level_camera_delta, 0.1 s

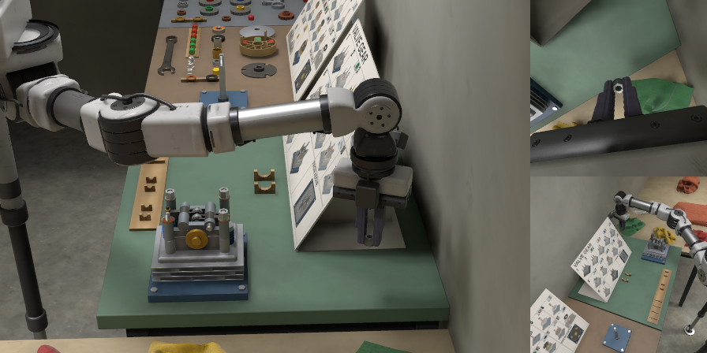R 154 779 1123, 0 100 -1, 95 -1 -33, 13. Base. Camera 890, -1 51 86, 100 1 0

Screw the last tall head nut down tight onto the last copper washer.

R462467494500481501487
